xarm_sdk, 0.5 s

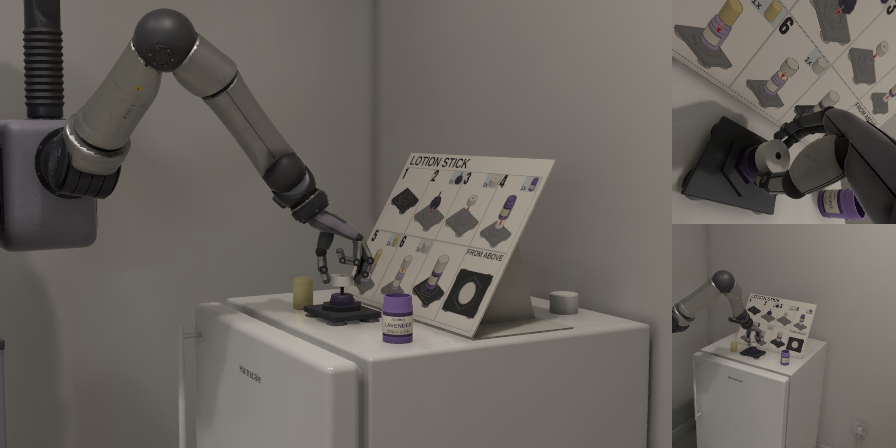R 440 -342 70, 0 0 -100, 92 -39 0, 38, tips 13 14 105, 20 65 106, 6 65 105, -9 34 55. Base. Camera -403 -1761 320, 50 86 -10, 86 -51 0
arm.set_servo_cartesian([440.3, -342.2, 69.9, 179.7, 0.2, 67.0])
arm.set_gripper_position(406)
arm.move_thumb(13.1, 13.9, 104.7)
arm.move_index(20.3, 64.9, 105.6)
arm.move_middle(5.7, 65.0, 105.3)
arm.move_ring(-8.5, 33.7, 55.4)
base.move(0.0, 0.0, 0.0)

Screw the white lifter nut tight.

arm.set_servo_cartesian([441.1, -340.6, 69.6, 180.0, 0.2, 112.9])
arm.set_gripper_position(407)
arm.move_thumb(13.0, 13.3, 104.7)
arm.move_index(20.3, 65.0, 105.6)
arm.move_middle(5.7, 65.1, 105.3)
arm.move_ring(-8.5, 33.7, 55.5)
